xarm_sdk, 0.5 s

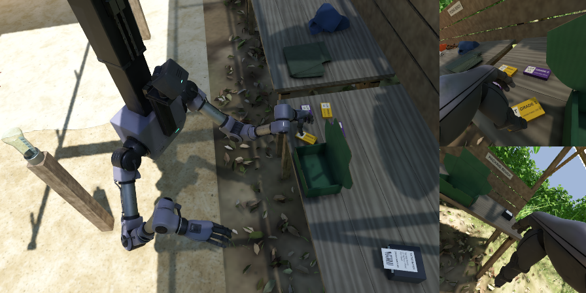R 520 -284 175, 39 18 -91, 82 38 42, 96, tips 15 -12 123, 26 105 124, 5 106 125, -16 106 122, -40 102 103. L 598 432 87, 34 0 -94, -9 -100 -4, 72, tips 15 -3 125, 24 -90 125, 5 -91 125, -15 -90 122, -37 -90 108. Base. Camera 866 -570 1346, -38 45 -81, 85 52 -11
right.set_servo_cartesian([520.5, -284.0, 174.7, 154.9, 0.0, 114.7])
right.set_gripper_position(850)
right.move_thumb(15.0, -12.1, 123.1)
right.move_index(25.9, 105.5, 124.4)
right.move_middle(5.0, 106.4, 125.3)
right.move_ring(-16.1, 106.2, 121.7)
right.move_little(-39.7, 102.0, 103.2)
left.set_servo_cartesian([598.4, 432.5, 86.6, -177.8, -19.9, -5.9])
left.set_gripper_position(640)
left.move_thumb(15.1, -3.1, 124.5)
left.move_index(24.4, -90.0, 125.2)
left.move_middle(5.0, -90.8, 125.2)
left.move_ring(-14.7, -90.4, 121.8)
left.move_little(-37.1, -89.9, 108.3)
base.move(0.0, 0.0, 0.0)

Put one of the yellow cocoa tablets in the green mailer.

right.set_servo_cartesian([520.7, -284.3, 174.5, 154.9, 0.1, 114.7])
right.move_thumb(15.0, -12.0, 123.1)
right.move_index(25.9, 105.4, 124.4)
right.move_ring(-16.1, 106.2, 121.8)
left.set_servo_cartesian([606.9, 434.4, 54.1, -177.8, -16.2, -5.5])
left.set_gripper_position(644)
left.move_thumb(15.2, -2.9, 124.5)
left.move_index(24.6, -90.0, 125.2)
left.move_middle(5.0, -91.1, 125.2)
left.move_ring(-14.9, -90.4, 121.7)
left.move_little(-37.0, -90.1, 108.2)
